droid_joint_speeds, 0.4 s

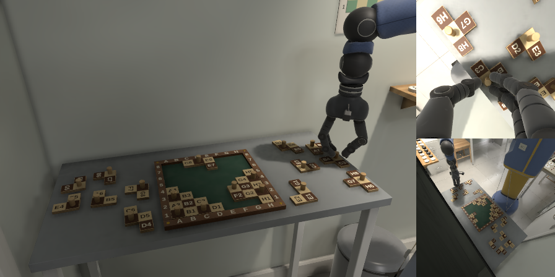R joints 112 71 -125 119 -74 -1 105, 587 -491 36, 0 0 -100, 86 51 1, 15, tips 0 -20 176, 15 17 178, -15 17 178. Torso joints 628. Camera 96 300 514, 75 -49 -45, -56 -83 -2

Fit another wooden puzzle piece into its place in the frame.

[-0.01, 0.00, 0.00, 0.00, 0.01, -0.01, 0.00, 1.00, 0.000, 0.017, 0.002, 0.000, -0.014, 0.000, 0.000, -0.019, 0.000, 0.000]
